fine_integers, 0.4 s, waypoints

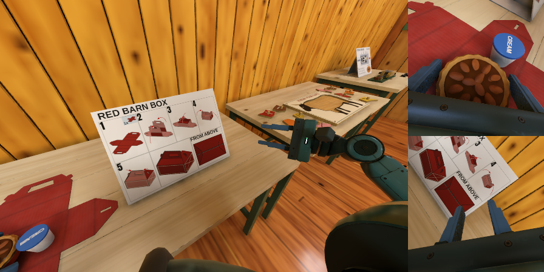R 404 -301 1011, 73 66 -18, 46 -29 83, 40. L 348 414 839, 59 -60 -54, -72 -70 -1, 110. Base. Camera 114 -24 1263, 78 -22 -59, -27 -96 0
40395,-30129,101067,14675,17453,18894,3957,34755,41373,83897,22749,-9713,12536,10985,0,0,0

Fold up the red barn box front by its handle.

40368,-30131,101041,14673,17451,18895,3957,31657,44586,88302,22759,-9709,12550,10985,-23,3,1
